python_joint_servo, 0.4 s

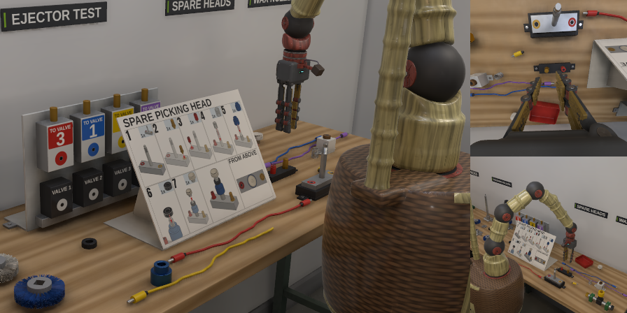R joints 12 20 30 95 0 36 -27, 569 -117 155, 0 0 -100, -25 97 0, 34. Torso joints 342. Base. Camera -799 1128 692, 75 -58 -33, -60 -80 6
arm.servo_j([0.218, 0.344, 0.521, 1.653, 0.007, 0.623, -0.473])
arm.gripper.move(0.034)
torso.move(0.342)
base.move(0.000, 0.000, 0.000)

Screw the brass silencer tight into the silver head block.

arm.servo_j([0.218, 0.340, 0.521, 1.652, 0.007, 0.630, -0.473])
torso.move(0.305)
